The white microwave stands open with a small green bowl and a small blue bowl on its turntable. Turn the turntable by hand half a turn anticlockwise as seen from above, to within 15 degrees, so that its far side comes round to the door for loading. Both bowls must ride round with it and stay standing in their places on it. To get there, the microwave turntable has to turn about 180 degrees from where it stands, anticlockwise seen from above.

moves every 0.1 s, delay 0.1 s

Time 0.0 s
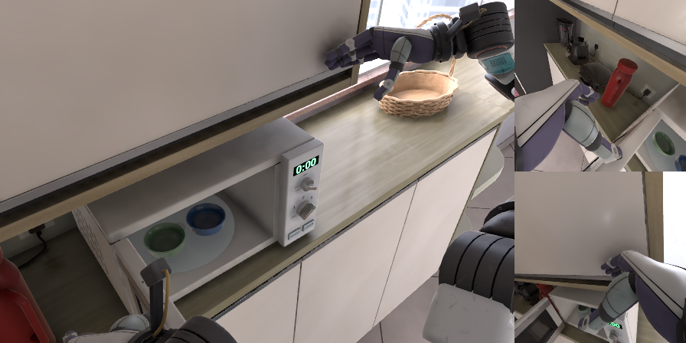C539 R541582421429553454436479574093t515490622i521603619m504605623r487605619l472601598e642607471 L454622327489565576594483529093t515510622i521397619m504395623r487394619l472398598e529649268

hold
L504498501500502501500t500497500i500503501m500503500r500504500l500502501
L509494503501504503500t500489502i500505502
L518490507503508507500t500499500i500501500m500501500r500501500l500501500
L528486510504511510500t500495501i500502501m500502501r500501500l500501500
L533484513504513511500t500503499i500499500m500501500l500501501
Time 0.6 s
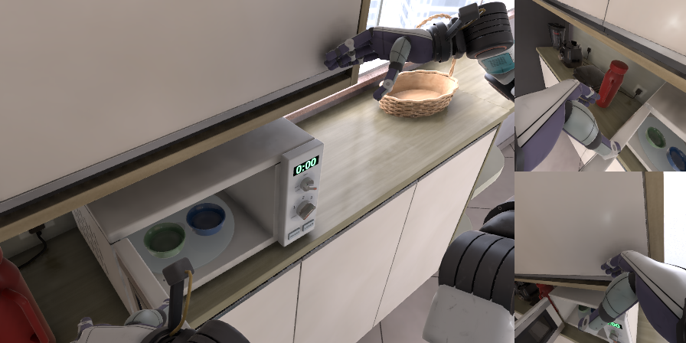C539 R540582421429553454436479574093t515490622i521603619m504605623r487605619l472601598e642607471 L460619330491562578597489520091t515504623i521400620m504397623r487397619l472400599e531652269

L535485515504515511500r500501500l500500501
L535488516505516510500
L535490516506516509500
L535493516507516507500
L536496515507517505500
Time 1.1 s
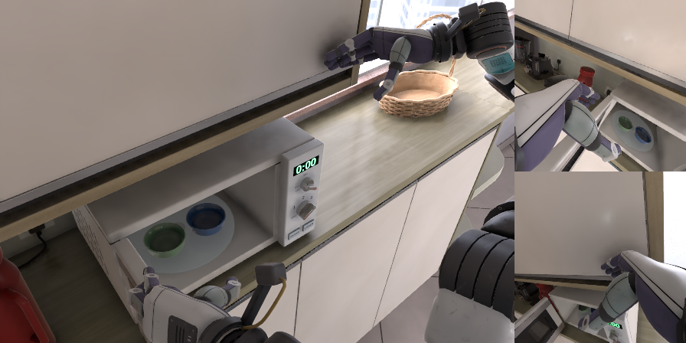C539 R540582421429553454436479574093t515490622i521603619m504605623r487605619l472601598e642607471 L481611339505552585599509489092t515506622i521399620m504398623r488398620l472401600e538662276

L536501512506518503500
L536505508506519501500
L537512503505518499500
L538521498504518497500
L537531494502515495500
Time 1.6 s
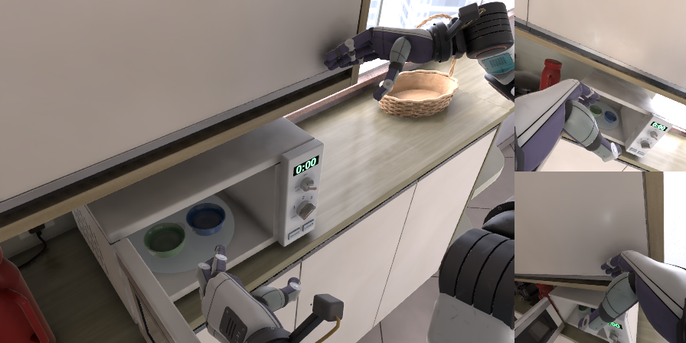C539 R540582421429553454436479574093t515490622i521603619m504605623r487605619l472601598e642607471 L500615343529545585591513461092t515506622i521399620m504398623r488398620l472401600e546668281

L532538492500511493500
L526545493498506492500
L520549496496501492500e557505509
L514551501495497493500e555499507
L509552507493495494500
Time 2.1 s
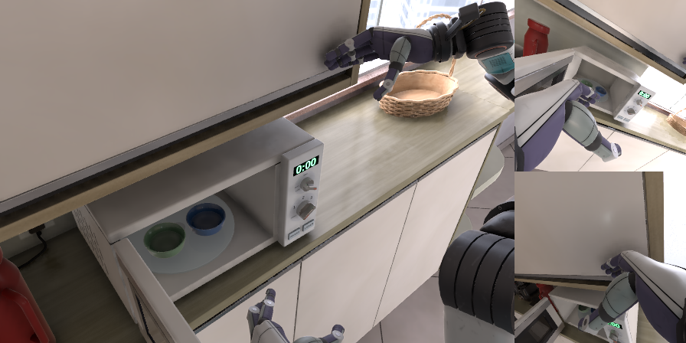C539 R540582421429553454436479574093t515490622i521603619m504605623r487605619l472601598e642607471 L516641340545541579587499451092t515506622i521399620m504398623r488398620l472401600e578675289

L504550514492495495500e536497510
R501499499 L499547521491496497500e528490495
L494542526489497501500e514486481
L487536531487498505500e494488475
R498500500 L478526536487499509500e471491472
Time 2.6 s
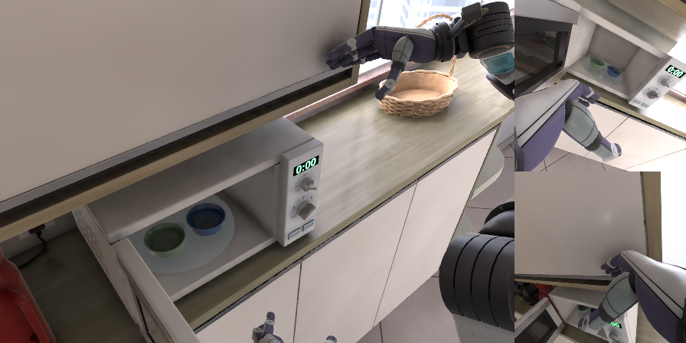C539 R541581420429553454437479574093t515490622i521603619m504605623r487605619l472601598e643607471 L514666353541554573590489458092t515506622i521399620m504398623r488398620l472401600e588671285

L471514539487500512500e451493471
L467502535488501515500e440498484
L465491528489500516500e441505502
L462485526491499517500
L459483527492498518500
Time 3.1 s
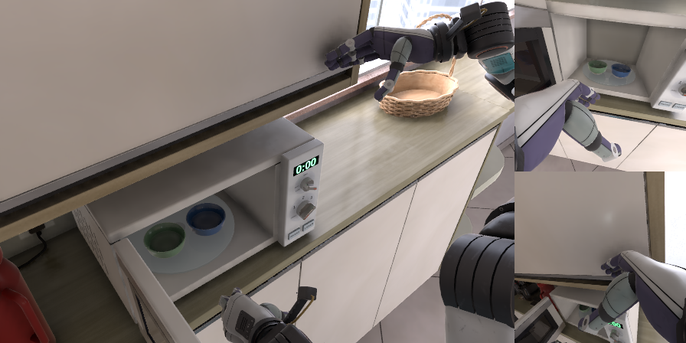C539 R541581420429553453436479574093t515490622i521603619m504605623r487605619l472601598e642607471 L499669368526575561591502458092t515506622i521399620m504398623r488398620l472401600e566670279

R500501502 L460485527493497518500
R500500500 L463487526494498519500
L467490527495498519500
R501499499 L472493528496498518500
L478497526496499516500
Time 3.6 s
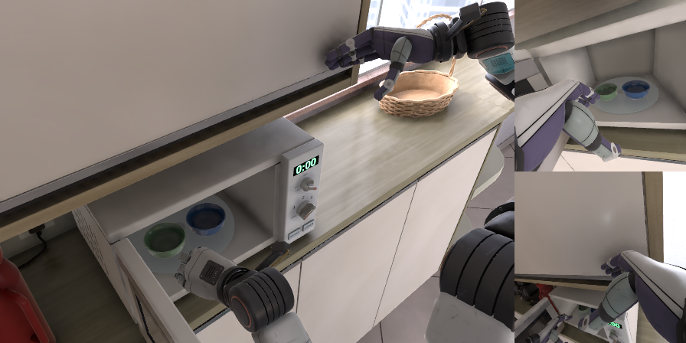C539 R541582421429553454436479574093t515490622i521603619m504605623r487605619l472601598e642607471 L476662384494586550586530459092t515506622i521399620m504398623r488398620l472401600e540673293

L485498522497500513500
L491499515498501510500
L495499509499500506500
L498500504499500503500
R500500500 L499500501
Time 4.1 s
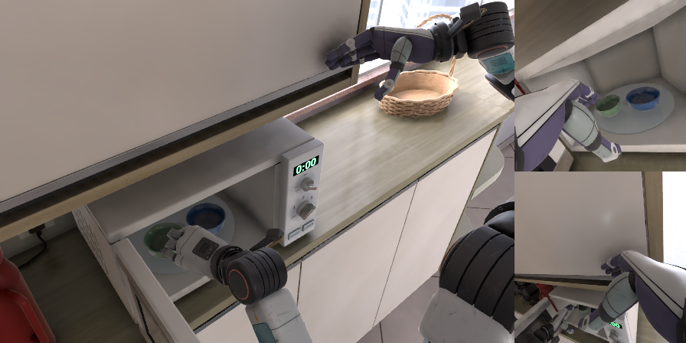C539 R541582421429553454436479574093t515490622i521603619m504605623r487605619l472601598e642607471 L470662392480586547580542458092t515506622i521399620m504398623r488398620l472401600e537674299

hold
hold
L501499500
hold
L500500502500501501500
L497502508500503504500
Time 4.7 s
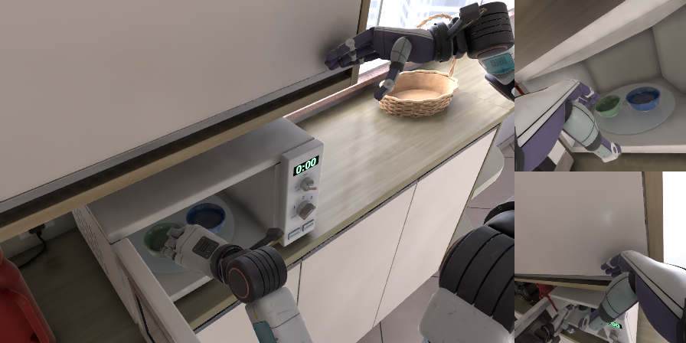C539 R541582421429553454436479574093t515490622i521603619m504605623r487605619l472601598e642607471 L470662392480586547580542457092t515506622i521399620m504398623r488398620l472401600e536674299

L493504515499505508500
L489506521498507512500
L488507526498509514500
L487508528498510514500
L487508526498509513500
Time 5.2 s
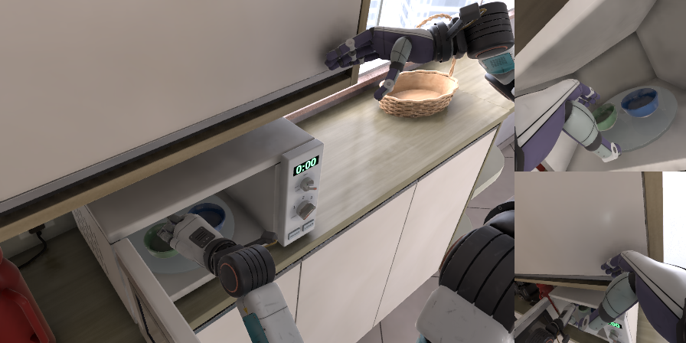C539 R541582421429553454436479574093t515490622i521603619m504605623r487605619l472601598e642607471 L464666405469582548562556445092t515506622i521399620m504398623r488398620l472401600e531673302

L490509519499506509500
L493510512500503504500
L497510505
L500509501
L503505501
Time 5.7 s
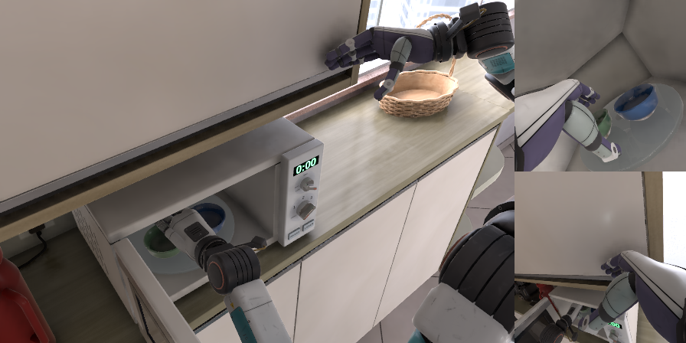C539 R541582421429553454436479574093t515490622i521603619m504605623r487605619l472601598e642607471 L461670411465580549554560441092t515506622i521399620m504398623r488398620l472401600e528672305

L505503503500501499500
L508503507501503499500
L512502510502504498500t500503499
L516502515502505498500
L517502519502506498500t500504499
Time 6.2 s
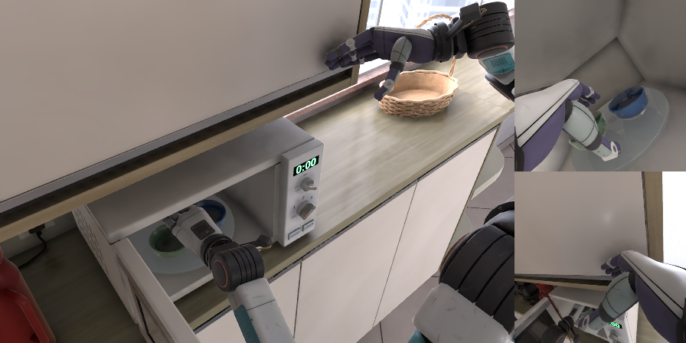C539 R541582421429553454436479574093t515490622i521603619m504605623r487605619l472601598e642607471 L466671415470580552552560439090t515504622i521399620m504398623r488398620l472401600e528673306

L517502522502506498500t500505500
L514502523502506497500
L512502524502506497500t500506499
L509502525501505498500
L507503525501505498500t500506499
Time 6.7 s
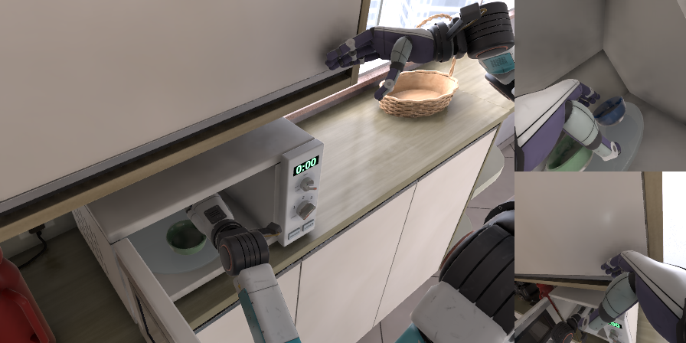C539 R541582421429553454436479574093t515490622i521603619m504605623r487605619l472601598e642607471 L473670428479579557548560436091t515505622i521399620m504398623r488398620l472401600e525673313

L505503522501504498500t500506499
L502503515501503498500
L502503509t500507499
L501503504
Lt501507498
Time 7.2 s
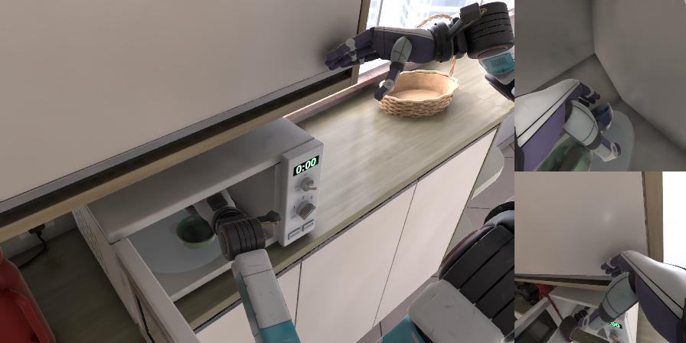C539 R541582421429553454436479574093t515490622i521603619m504605623r487605619l472601598e642607471 L475670435483579559546559434092t514505623i521399620m504398623r488398620l472401600e522672318

Lt501507498
hold
L501502500
L501497500t502507498
L502493498
L506492491t502503499
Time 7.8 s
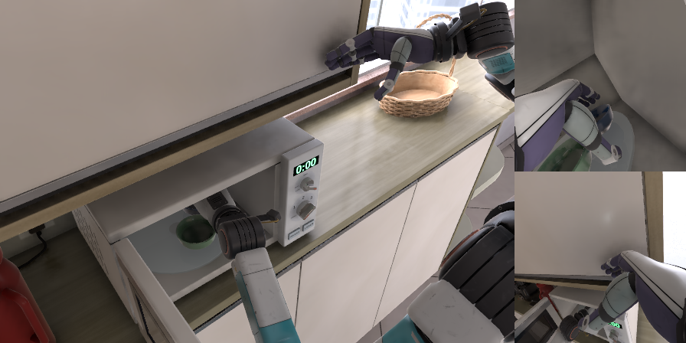C539 R541582421429553454436479574093t515490622i521603619m504605623r487605619l472601598e642607471 L475669435483579559546559434093t515512620i521399620m504398623r488398620l472401600e522672318

L511493480t500496501
L512493467500498501500t499495502
L509492458499495502500
L499493456498493503500t499498501
L487495458498492504500
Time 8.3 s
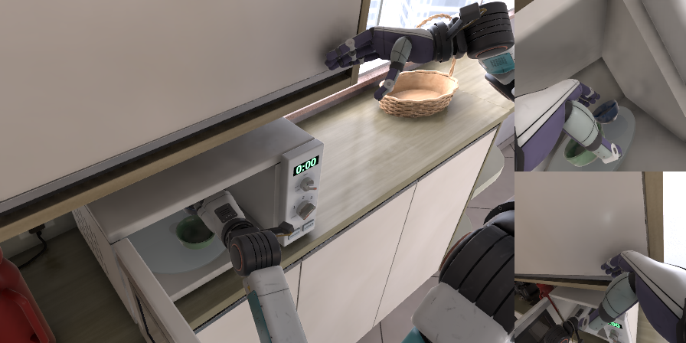C539 R541582421429553454436479574093t515490622i521603619m504605623r487605619l472601598e642607471 L478665418477579557549560436093t515508622i521399620m504398623r488398620l472401600e529672304

L475497464497490504500t500499500
L466499472496489504500
L459501482496490504500
L455503490497490504500
L454504499497491503500
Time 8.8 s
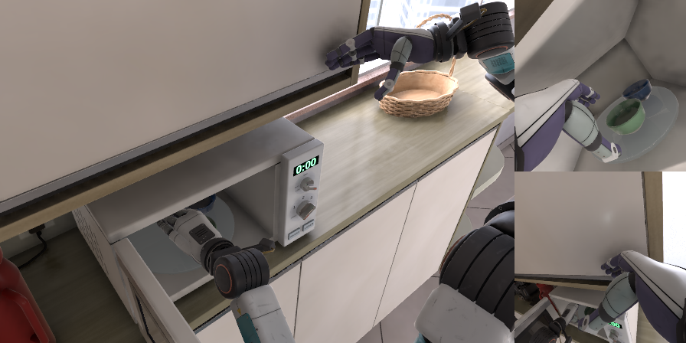C539 R541582421429553454436479574093t515490622i521603619m504605623r487605619l472601598e642607471 L459665404462580546556560443093t515507622i521399620m504398623r488398620l472401600e528671300

L455505507497492503500
L457506515498493503500
L462506519498495502500
L471504518499497501500
L482504513500498501500
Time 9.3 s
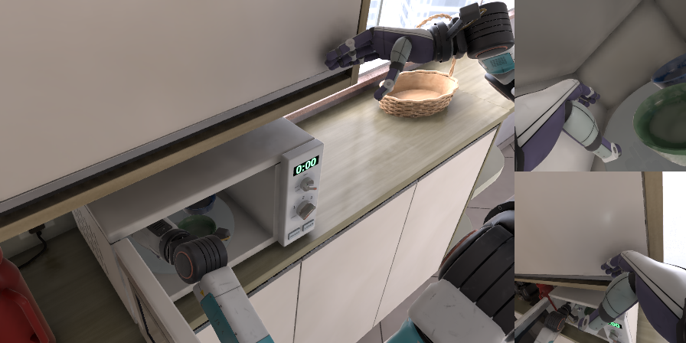C539 R541582421429553454436479574093t515490622i521603619m504605623r487605619l472601598e642607471 L438668410455580539559560446093t515507622i521399620m504398623r488398620l472401600e520670313

L493507506
L500508501
L503505499
L506504498500501500500
L511503496500502499500t501504499
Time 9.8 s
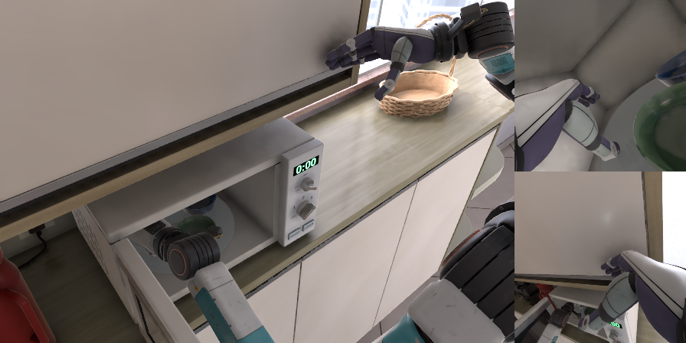C539 R541582421429553454436479574093t515490622i521603619m504605623r487605619l472601598e642607471 L436670412454580539559560447089t514503622i521399620m504398623r488398620l472401600e519670317

L516503495501502499500t502505499
L522503496501503499500t502506499
L527503498502505498500t502507499
L529503501502506498500
L528503504502506498500t502507499
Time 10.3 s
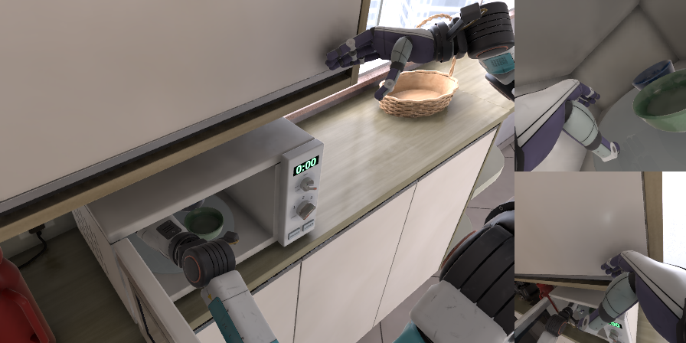C539 R541582421429553454436479574093t515490622i521603619m504605623r487605619l472601598e642607471 L448670411459580544557560444090t515504622i521399620m504398623r488398620l472401600e524671310

L527503507502506498500t501507499
L526503510502506497500t500507499
L525503514502507497500t500508499
L523503516502507497500t499508499
L521504518502507497500
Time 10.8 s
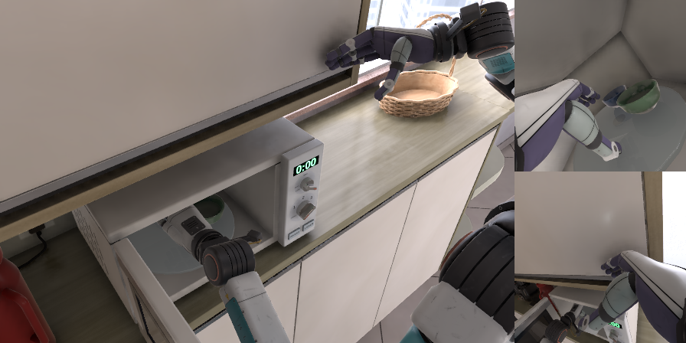C539 R541582421429553454436479574093t515490622i521603619m504605623r487605619l472601598e642607471 L460670417467580550553560440091t517505623i521399620m504398623r488398620l472401600e525672309

L519504520502507497500t499509498
L516504523502506497500t499509498
L513504525502506498500t499509497
L510504526502506498500t500509497
L507505526501505498500
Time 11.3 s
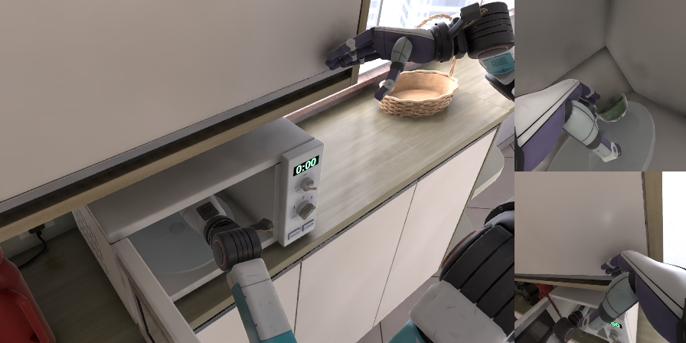C539 R541582421429553454436479574093t515490622i521603619m504605623r487605619l472601598e642607471 L469670430477579557549560436093t515507622i521399620m504398623r488398620l472401600e523672316

L503505526501504498500
L501504523501504498500
L500504517
L500504510501501500500t500506499
hold
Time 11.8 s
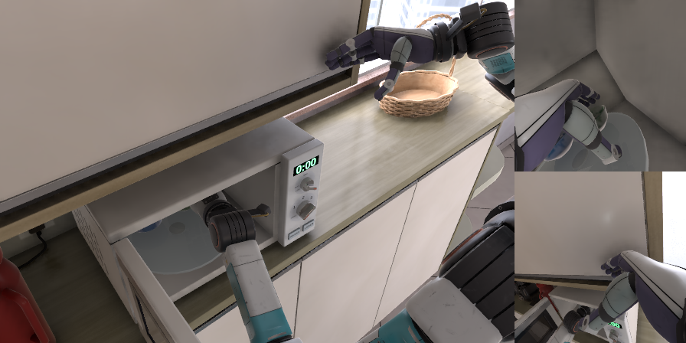C539 R541582421429553454436479574093t515490622i521603619m504605623r487605619l472601598e642607471 L469670440482579558547559434093t515508621i521399620m504398623r488398620l472401600e519670324

L501505501t500505499
hold
Lt500506498
L501503500
L501498500t499508498
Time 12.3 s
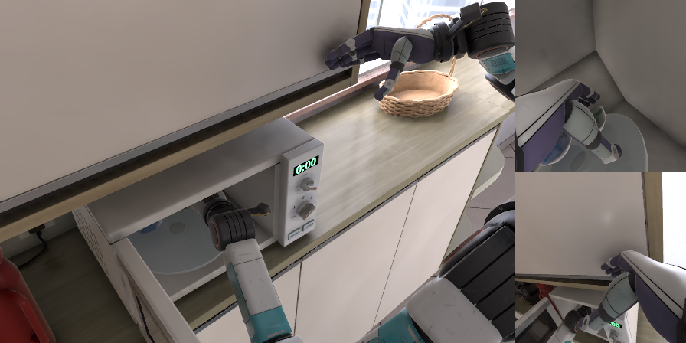C539 R541582421429553454436479574093t515490622i521603619m504605623r487605619l472601598e642607471 L469670441482579559547559434093t515507621i521399620m504398623r488398620l472401600e519670324

L502493498t499508498
L504488490500500499500t500506498
L506486479500499499500t501496501
L508487465499497499500t501492502
L509490456498496498500
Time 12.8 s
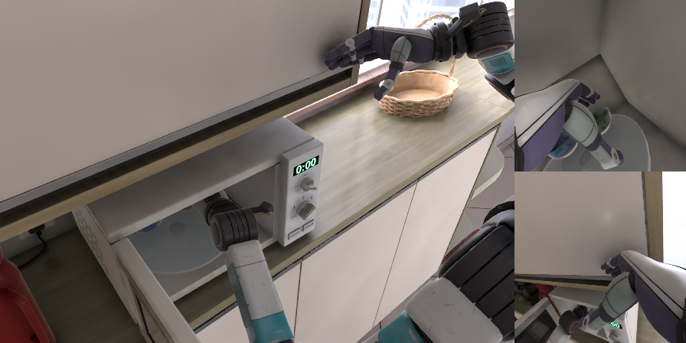C539 R541582421429553454436479574093t515490622i521603619m504605623r487605619l472601598e642607471 L471665434482580558548558435093t515513620i521399620m504398623r488398620l472401600e519670320

L510493452498495497500t500496501
L510496452498495497500
L511497452497495497500
L511498452497495497500
L512499452497494497500
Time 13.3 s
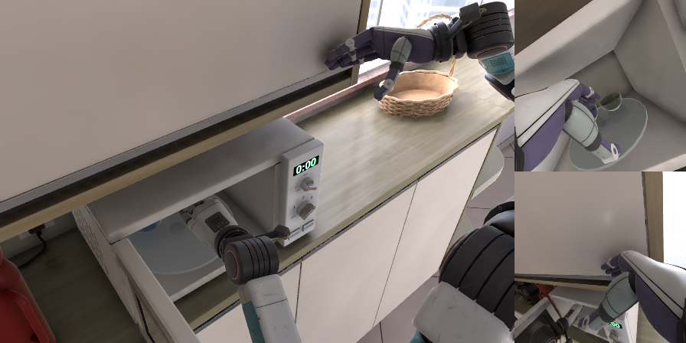C539 R541582421429553454436479574093t515490622i521603619m504605623r487605619l472601598e642607471 L476663408481583553557553437093t515507622i521399620m504398623r488398620l472401600e526669300

L514499453496494496500
L515499454496494496500
L515500456496494497500
L512501467497495497500
L508500480498497498500
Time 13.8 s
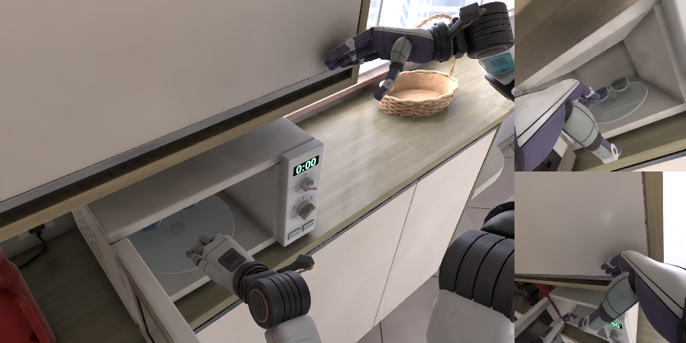C539 R541582421429553454436479574093t515490622i521603619m504605623r487605619l472601598e642607471 L484663384481587545567546441093t515507622i521399620m504398623r488398620l472401600e539665280

L504500492
hold
L500500499
L500500499
hold
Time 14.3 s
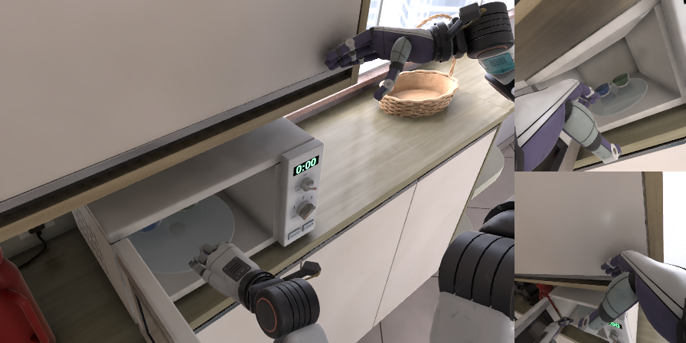C539 R541582421429553454436479574093t515490622i521603619m504605623r487605619l472601598e642607471 L485663380481588544568544442093t515507622i521399620m504398623r488398620l472401600e543664276

hold
hold
hold
hold
hold
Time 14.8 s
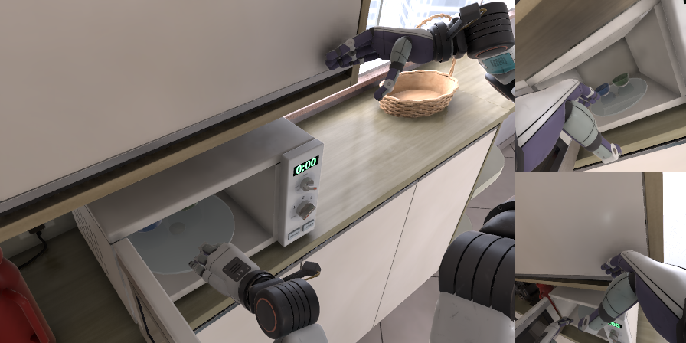C539 R541582421429553454436479574093t515490622i521603619m504605623r487605619l472601598e642607471 L485663380481588544568544442093t515507622i521399620m504398623r488398620l472401600e543664276

hold
hold
hold
hold
hold
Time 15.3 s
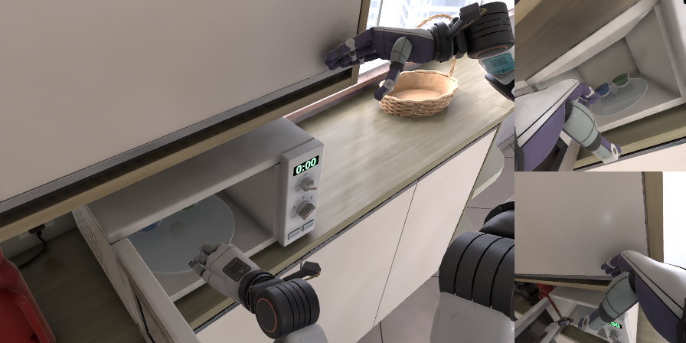C539 R541582421429553454436479574093t515490622i521603619m504605623r487605619l472601598e642607471 L485663380481588544568544442093t515507622i521399620m504398623r488398620l472401600e543664276

done
